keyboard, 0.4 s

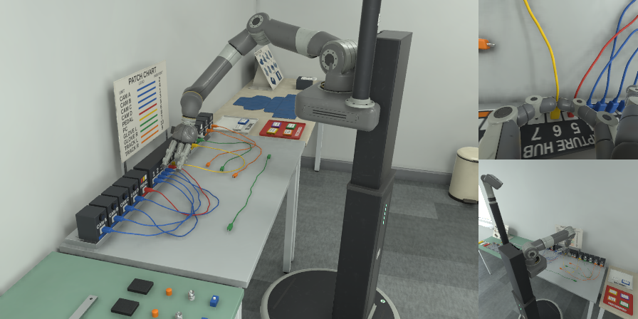R -239 769 1720, -19 96 -19, -19 -22 -96, 0, tips 0 -15 159, 30 121 160, 0 8 161, -30 125 157. Base. Camera 820, 0 40 92, 100 -1 0

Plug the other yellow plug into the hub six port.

> d3 r1 w1 z17 thumb 0 -10 1 index 0 2 -1 middle 0 10 0 ring 0 0 -1
